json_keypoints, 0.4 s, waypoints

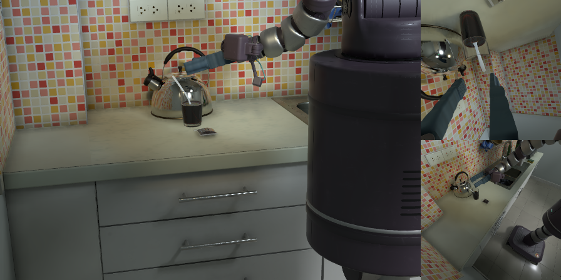R 756 226 1022, 37 88 -29, -92 40 6, 68. Camera -996 529 1340, 94 -19 -29, -21 -98 -3
{"arm": {"points": [711.6, 119.6, 1057.2, 796.0, 208.0, 1019.8, 715.4, 243.2, 1024.8]}}

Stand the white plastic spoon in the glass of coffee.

{"arm": {"points": [685.1, 100.4, 1087.7, 773.3, 187.8, 1049.2, 681.2, 226.2, 1055.3]}}
